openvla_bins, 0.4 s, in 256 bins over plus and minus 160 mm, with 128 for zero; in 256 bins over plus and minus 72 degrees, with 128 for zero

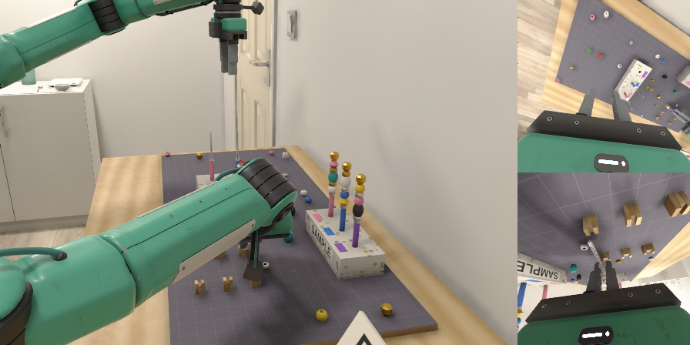R -18 119 808, -11 45 89, -99 5 -15, 9. L -74 -258 1155, 0 94 34, 48 30 -82, 32. Base. Camera 450, 0 -94 -35

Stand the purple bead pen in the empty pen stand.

132 108 142 116 153 137 0 128 128 128 128 128 128 74 128 128 128
